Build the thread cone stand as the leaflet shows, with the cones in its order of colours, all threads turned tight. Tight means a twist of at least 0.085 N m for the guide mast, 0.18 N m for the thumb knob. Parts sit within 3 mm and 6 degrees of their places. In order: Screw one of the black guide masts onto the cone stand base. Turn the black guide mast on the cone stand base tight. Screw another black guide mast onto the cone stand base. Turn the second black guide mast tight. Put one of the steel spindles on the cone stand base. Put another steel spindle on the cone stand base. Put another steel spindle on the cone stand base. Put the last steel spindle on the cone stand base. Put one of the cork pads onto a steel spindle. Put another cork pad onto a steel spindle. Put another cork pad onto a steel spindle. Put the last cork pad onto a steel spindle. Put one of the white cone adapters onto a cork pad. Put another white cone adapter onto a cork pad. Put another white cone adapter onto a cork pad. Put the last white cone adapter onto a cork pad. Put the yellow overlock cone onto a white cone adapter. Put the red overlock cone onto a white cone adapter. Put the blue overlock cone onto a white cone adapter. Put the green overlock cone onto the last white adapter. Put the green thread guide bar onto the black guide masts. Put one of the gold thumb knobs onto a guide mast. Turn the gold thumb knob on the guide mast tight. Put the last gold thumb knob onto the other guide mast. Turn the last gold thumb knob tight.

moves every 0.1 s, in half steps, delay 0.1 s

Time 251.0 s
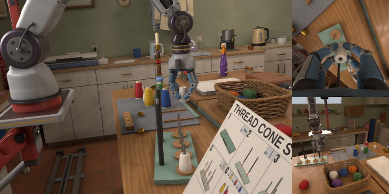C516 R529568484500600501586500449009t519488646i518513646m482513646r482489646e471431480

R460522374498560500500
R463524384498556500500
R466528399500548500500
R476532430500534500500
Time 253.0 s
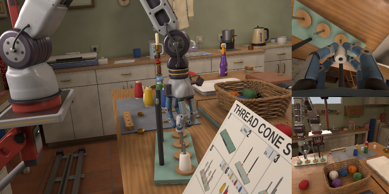C516 R524582456500600500548500413009t519488646i518513646m482513646r482489646e477438465

R498552499
R500568498
R500574500
R500568500
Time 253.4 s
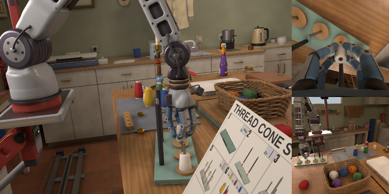C516 R524594455500600500548500413009t519488646i518513646m482513646r482489646e484446463

R500554500
R500532500
R500516500
Ri501489496m501490496r501511495
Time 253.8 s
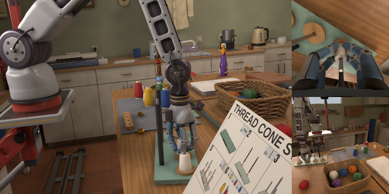C516 R524602455500600500548500413009t519488646i518513646m482513646r482489646e489452462

R500502500
hold
hold
R500502500t500503498i501494498m501495498r501506498
Rt500501500i500499500m500499500r500501500
